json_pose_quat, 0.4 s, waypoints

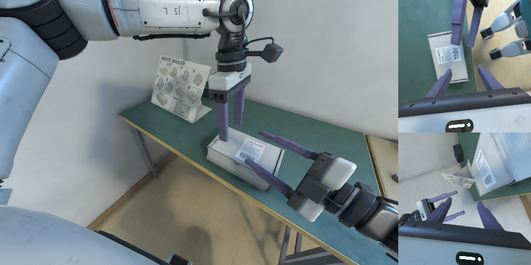R 428 -39 183, 59 79 -17, -45 14 -88, 80. L 466 42 203, -5 -17 -98, -96 30 0, 80. Base. Head 20 42. Camera 149 29 461, 70 25 -67, 34 -94 0
{"right": {"position": [0.428, -0.039, 0.183], "rotation": [0.640, -0.653, 0.401, -0.058], "gripper": 0.080}, "left": {"position": [0.466, 0.042, 0.203], "rotation": [0.070, 0.591, -0.802, 0.052], "gripper": 0.080}, "base": [0.000, 0.000, 0.000], "head": [0.349, 0.734]}

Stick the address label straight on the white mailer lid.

{"done": true}
